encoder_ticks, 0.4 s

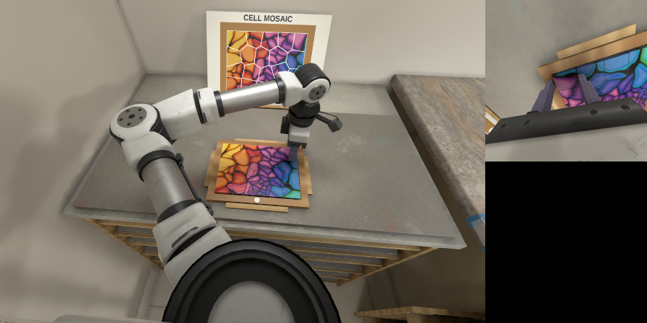R joints -44 89 85 115 89 95 24, 672 -102 53, 0 0 -100, -100 9 0, 47. Torso joints 628. Base. Head 5 53. Camera 244 7 551, 60 5 -80, 9 -100 0
1544,3063,3018,3359,3055,3124,2322,47,628,0,0,2048,2108,2652

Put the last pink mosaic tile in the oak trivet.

1541,3095,2973,3352,3008,3151,2327,87,628,0,0,2048,2106,2651
